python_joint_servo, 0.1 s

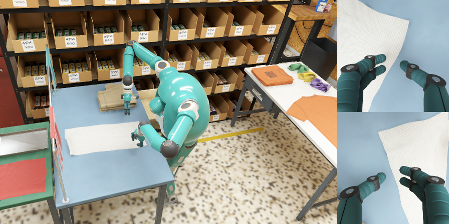R joints 85 87 -95 142 77 -43 3, 302 -178 883, 8 38 -92, 30 87 39, 25, tips 0 -22 146, 12 20 147, -12 20 147. L joints 81 73 -85 139 72 -52 14, 313 116 880, 8 -38 -92, -27 88 -38, 25, tips 0 22 146, 12 -20 147, -12 -20 147. Torso joints 473. Base. Camera 682 1374 2279, -31 -69 -65, -94 33 10
right.servo_j([1.489, 1.515, -1.663, 2.472, 1.343, -0.750, 0.059])
right.gripper.move(0.025)
right.move_thumb(0.000, -0.022, 0.146)
right.move_index(0.012, 0.020, 0.147)
right.move_middle(-0.012, 0.020, 0.147)
left.servo_j([1.409, 1.273, -1.485, 2.428, 1.252, -0.901, 0.245])
left.gripper.move(0.025)
left.move_thumb(0.000, 0.022, 0.146)
left.move_index(0.012, -0.020, 0.147)
left.move_middle(-0.012, -0.020, 0.147)
torso.move(0.473)
base.move(0.000, 0.000, 0.000)

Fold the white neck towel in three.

right.servo_j([1.532, 1.445, -1.636, 2.455, 1.321, -0.870, 0.284])
right.gripper.move(0.024)
left.servo_j([1.462, 1.199, -1.472, 2.394, 1.268, -1.022, 0.422])
left.move_index(0.012, -0.021, 0.147)
